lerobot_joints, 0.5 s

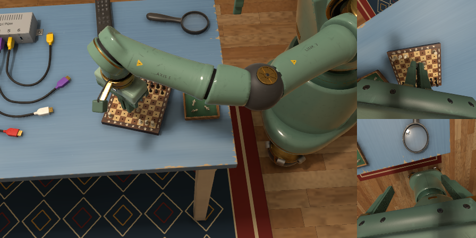R joints 141 4 -89 104 -94 104 -113, 409 54 914, 0 0 -100, 0 -100 0, 110. L joints 119 38 -86 57 133 -124 114, 696 340 850, 0 0 -100, 78 -63 0, 5. Torso joints 104. Camera 583 780 1600, -1 -47 -88, -100 6 -2
{"right_j1.pos": 141.3, "right_j2.pos": 4.0, "right_j3.pos": -89.3, "right_j4.pos": 104.1, "right_j5.pos": -93.6, "right_j6.pos": 103.6, "right_j7.pos": -113.2, "right_grip.pos": 100, "left_j1.pos": 118.8, "left_j2.pos": 37.7, "left_j3.pos": -85.5, "left_j4.pos": 57.4, "left_j5.pos": 133.0, "left_j6.pos": -123.9, "left_j7.pos": 114.0, "left_grip.pos": 5, "t1.pos": 104.0}

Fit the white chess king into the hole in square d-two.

{"right_j1.pos": 141.3, "right_j2.pos": 4.0, "right_j3.pos": -89.3, "right_j4.pos": 104.1, "right_j5.pos": -93.6, "right_j6.pos": 103.6, "right_j7.pos": -113.2, "right_grip.pos": 100, "left_j1.pos": 118.5, "left_j2.pos": 37.6, "left_j3.pos": -89.5, "left_j4.pos": 58.0, "left_j5.pos": 131.8, "left_j6.pos": -118.1, "left_j7.pos": 133.6, "left_grip.pos": 0, "t1.pos": 104.0}
